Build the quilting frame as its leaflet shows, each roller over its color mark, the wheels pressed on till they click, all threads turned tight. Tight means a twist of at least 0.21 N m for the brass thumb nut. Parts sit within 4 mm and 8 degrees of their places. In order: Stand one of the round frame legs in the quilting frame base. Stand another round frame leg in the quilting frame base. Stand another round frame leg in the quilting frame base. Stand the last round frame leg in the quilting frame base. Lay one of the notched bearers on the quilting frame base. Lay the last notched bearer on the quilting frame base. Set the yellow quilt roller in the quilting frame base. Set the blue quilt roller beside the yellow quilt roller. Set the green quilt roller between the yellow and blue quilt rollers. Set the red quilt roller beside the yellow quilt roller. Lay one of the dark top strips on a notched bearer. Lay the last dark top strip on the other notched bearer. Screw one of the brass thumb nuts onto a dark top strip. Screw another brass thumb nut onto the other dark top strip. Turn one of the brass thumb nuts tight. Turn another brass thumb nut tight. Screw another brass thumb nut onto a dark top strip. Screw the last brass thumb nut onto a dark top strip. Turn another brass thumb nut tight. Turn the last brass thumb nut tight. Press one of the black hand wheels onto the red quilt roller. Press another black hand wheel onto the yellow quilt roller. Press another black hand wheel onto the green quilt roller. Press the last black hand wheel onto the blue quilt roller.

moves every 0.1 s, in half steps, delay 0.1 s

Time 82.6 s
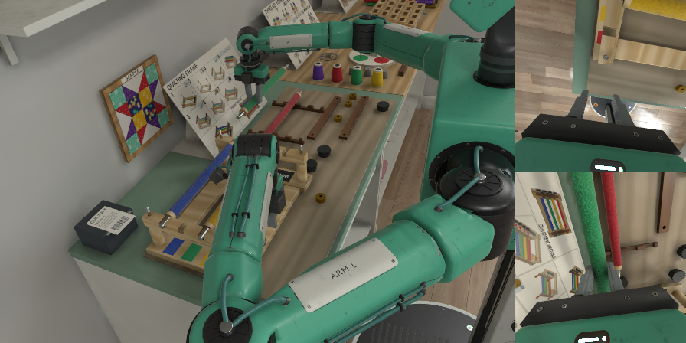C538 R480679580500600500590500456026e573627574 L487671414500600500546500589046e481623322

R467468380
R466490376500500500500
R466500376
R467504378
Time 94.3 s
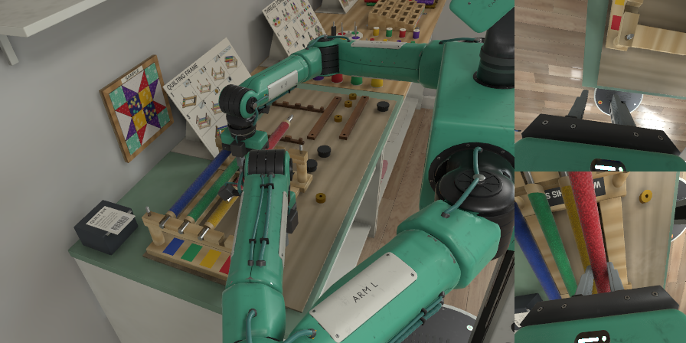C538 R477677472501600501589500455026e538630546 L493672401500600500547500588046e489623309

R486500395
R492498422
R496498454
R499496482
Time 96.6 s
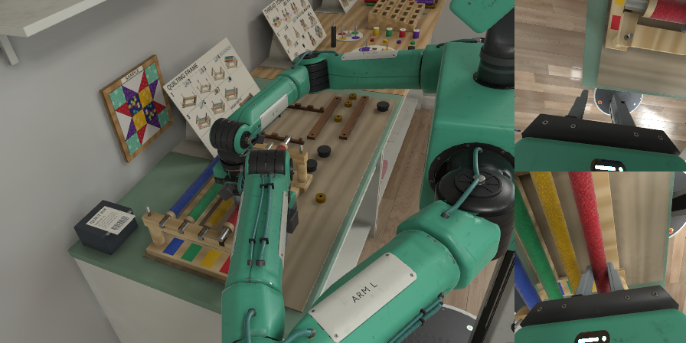C538 R474684452502600505590500455026e526632526 L493672401500600500547500588046e489623309

R502510498498500500500
R502510500498500502500
R502510502498500502500
R504508504498500502500
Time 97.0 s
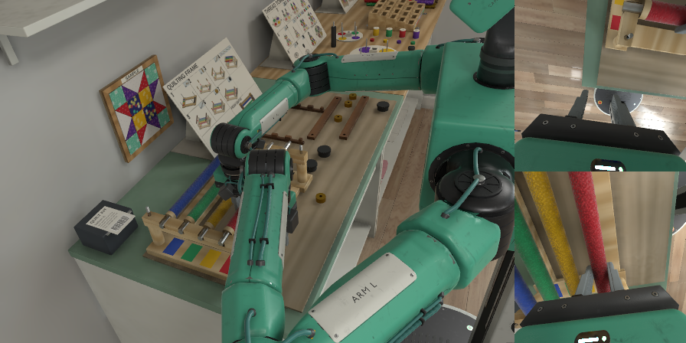C538 R474687451502600503590500455026e526634526 L493672401500600500547500588046e489623309

R504504504498500500500
R504502502498500500500
hold
hold
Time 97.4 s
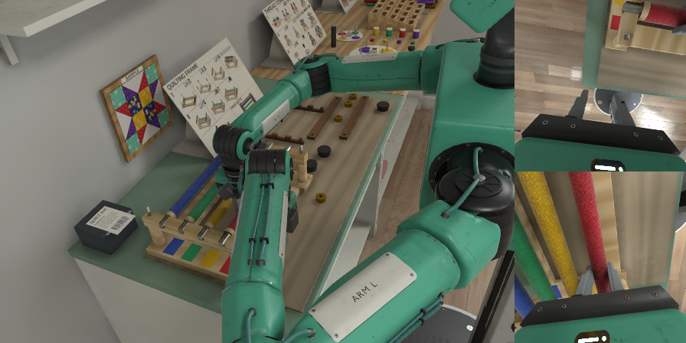C538 R474689452501600501590500456026e527636527 L493672401500600500547500588046e489623309

R502498502500500500518
hold
hold
hold
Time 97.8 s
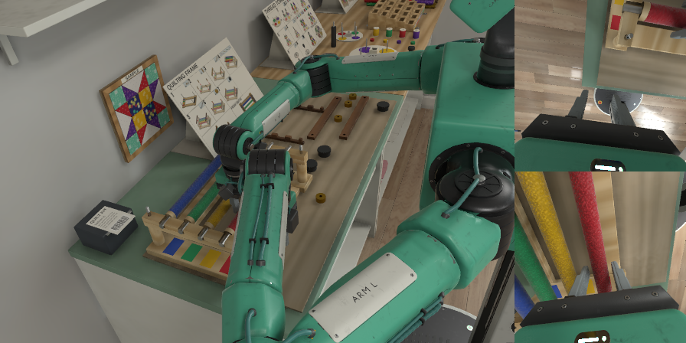C538 R474689452501600501590500456044e527636527 L493672401500600500547500588046e489623309

R504496500
R504482500
R504460504
R513428517500500502503
R525406534
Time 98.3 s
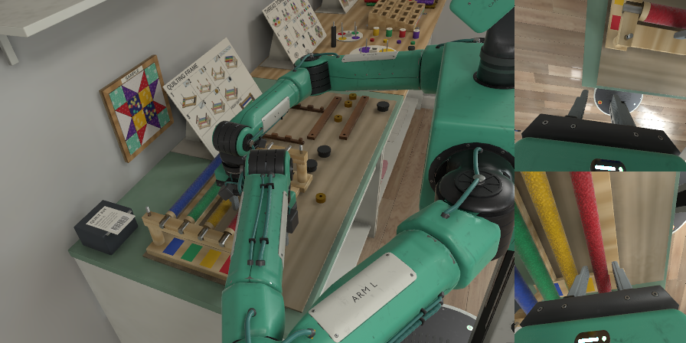C538 R474685452501600501590500456044e527634528 L493672401500600500547500588046e489623309

R547420565
R567448591
R577480608
R579500612
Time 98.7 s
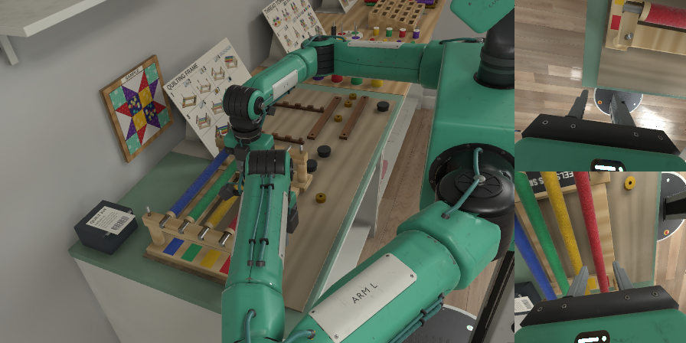C538 R483669465500600501590501456047e534626541 L493672401500600500547500588046e489623309

R581512610
R580516608
R581520610
R581520612
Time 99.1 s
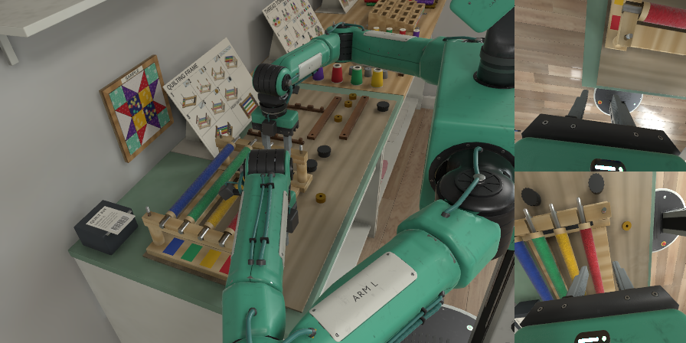C538 R499671489500600501590501456047e554628562 L493672401500600500547500588046e489623309

R581518612
R579518610
R579518610
R578516608500498500500
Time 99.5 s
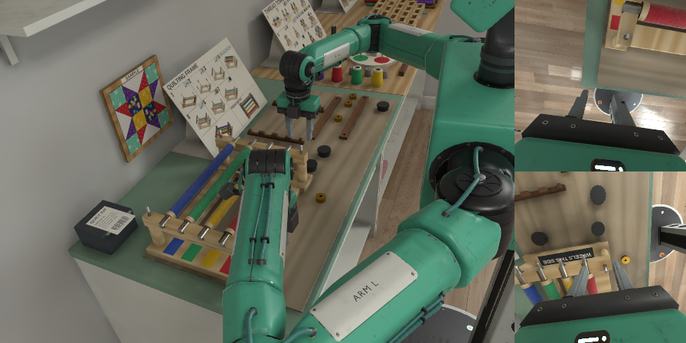C538 R516675513500600501590500455047e582629578 L493672401500600500547500588046e489623309

R578516608
R578516608e637482514
R578516606e629478502
R578516608502500500500
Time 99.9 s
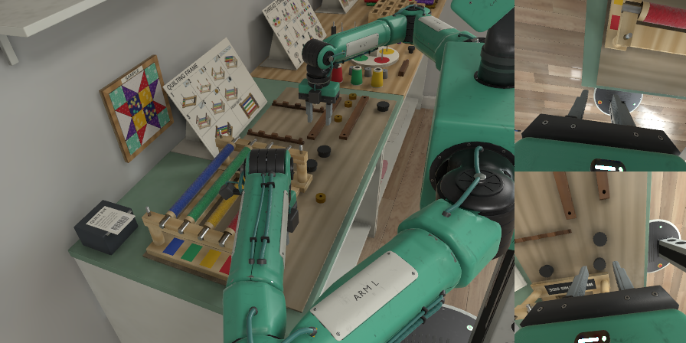C538 R533679537500600500590500456047e613627584 L493672402500600500547500588046e489623309

R580518608
R578518606
R576524606
R574536603
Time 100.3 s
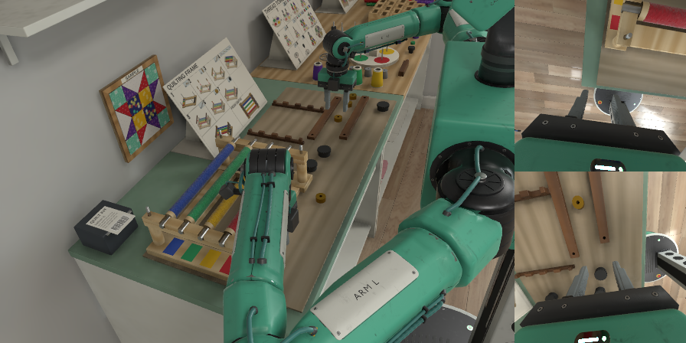C538 R549683561500600500590500456047e640622581 L493672402500600500547500588046e489623309

R565556587502500500500
R551568566
R529560538
R511544513
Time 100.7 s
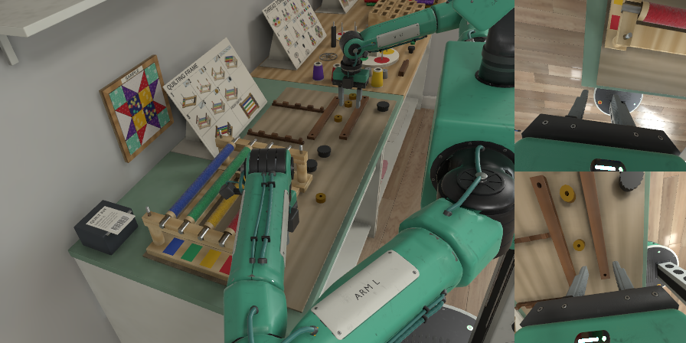C538 R563695581500600500590500456047e653619577 L493671402500600500547500588046e489623309

R502522500
hold
hold
hold
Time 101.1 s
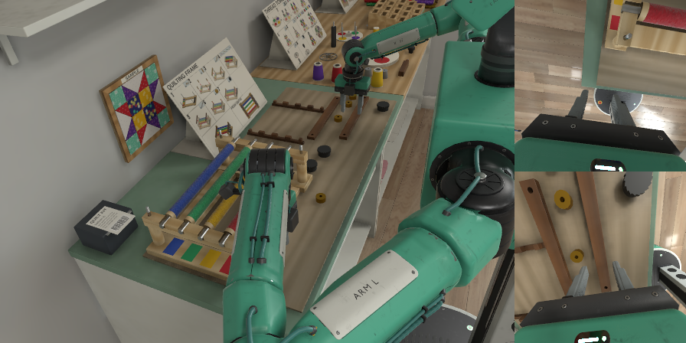C538 R564701583500600500590500456047e653619577 L493672402500600500547500588046e489623309

R500498498
hold
R500498496
R498498494
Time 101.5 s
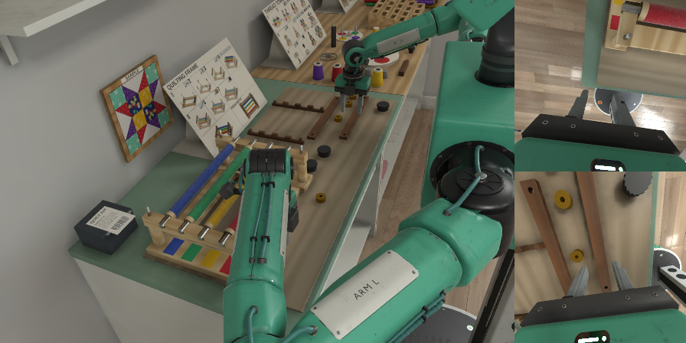C538 R564701583500600500590500456047e653619577 L493672402500600500547500588046e489623309

hold
hold
R500500498
R502512494
R501526490
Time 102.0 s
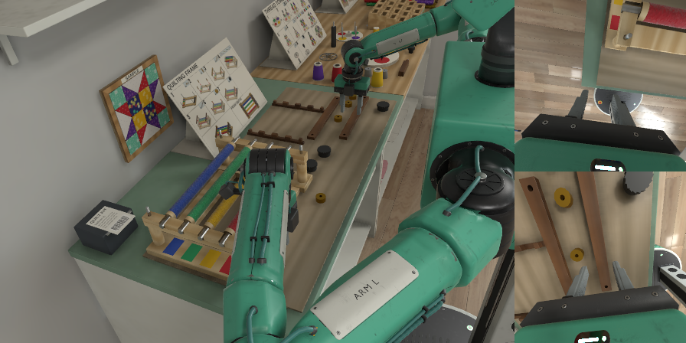C538 R563701582500600500590500456047e653619577 L493672402500600500547500588046e489623309

R499538490
R500546494
R502540498
R504528498500500500460
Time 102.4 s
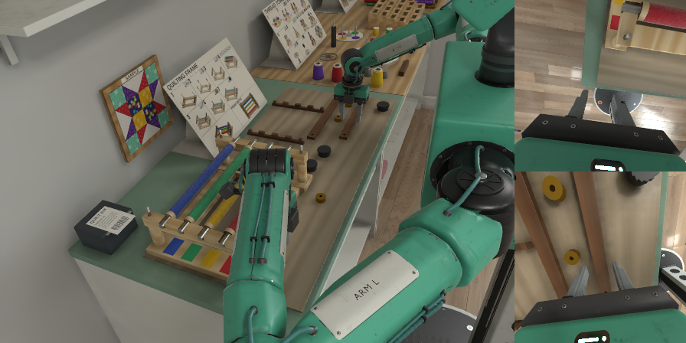C538 R563710581500600500590500456047e650621578 L493672402500600500547500588046e489623309

R502512498500500500460
R500502498500500500461
hold
R500496498
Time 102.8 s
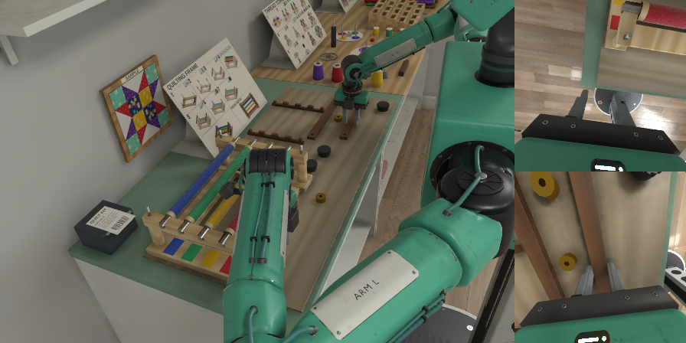C538 R564714581500600500590500456027e649622578 L493672402500600500547500588046e489623309

R498478496
R493456492502498500500
R476438474502482500500
R454428453500464500500
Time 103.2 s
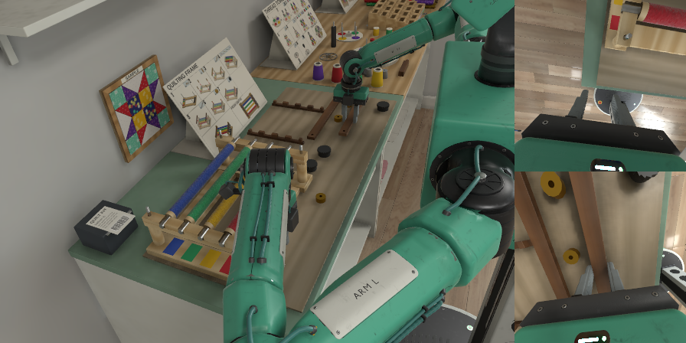C538 R562708580500600501591500458027e650621578 L493672402500600500547500588046e489623309

R435432435500452500500
R422442426500444500500e430518523
R418452422500442498500
R418454420500442500500
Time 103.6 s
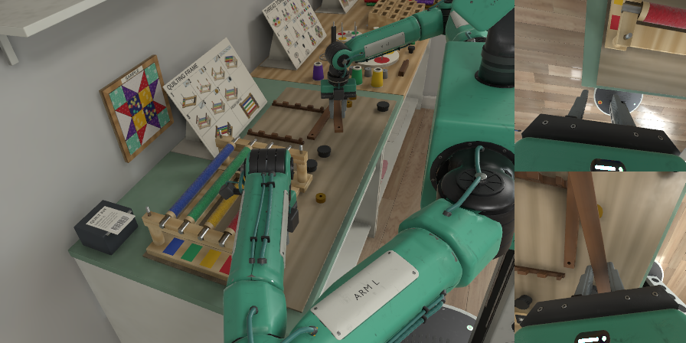C538 R547694565500600501600500496027e640624581 L493672402500600500547500588046e489623309

R417458416498442500500
R418460418500444500500
R418460420500444500500
R418460418500442500500
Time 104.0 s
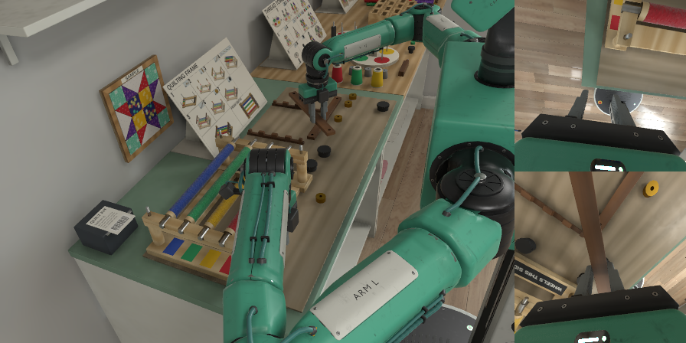C538 R529685548500600501592499539027e618628584 L493672402500600500547500588046e489623309

R418460418500442500500e379498487
R418460418500442500500e378492479
R420460422500444502500e386492473
R426464427500448502500e395494468
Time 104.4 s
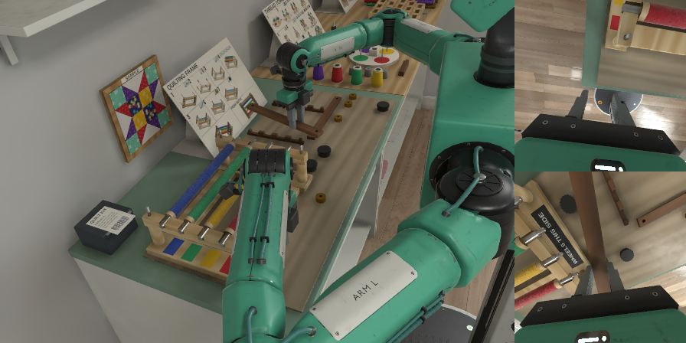C538 R511677530501600501566499575027e592628581 L493672402500600500547500588046e489623309

R446472444500462500500e424494474
R465480463498474500500
R483490481498486502500
R496496496500496502500
